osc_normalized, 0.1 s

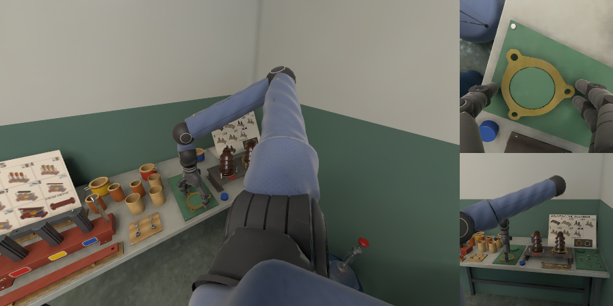R 458 -530 28, -1 0 -100, 96 -27 -1, 129, tips 0 -76 177, 15 75 178, -15 75 178. Base. Head -68 32. Camera 87 -92 641, 32 -78 -53, -93 -38 0

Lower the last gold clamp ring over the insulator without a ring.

[-0.001, -0.003, -0.011, 0.000, 0.000, 0.000, -0.69, 0.000, 0.000, 0.000, 0.000, 0.000, 0.000, 0.000, 0.000, 0.000, 0.000, 0.000, 0.000, 0.000, 0.000]
